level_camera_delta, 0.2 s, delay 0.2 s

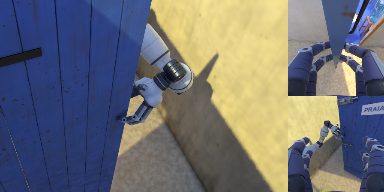R -336 1115 1187, 87 21 -45, -48 13 -86, 202, tips 29 -117 235, 29 116 235, -29 116 235, -29 -116 235. L 105 1381 852, -66 64 -39, -51 0 86, 20, tips 30 26 232, 29 -20 230, -29 -21 230, -29 25 230. Camera 2546, 13 81 57, 99 -16 0

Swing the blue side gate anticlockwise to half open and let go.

R500500500 L497499507501499500485t500484495i500518494m500520493r500484495
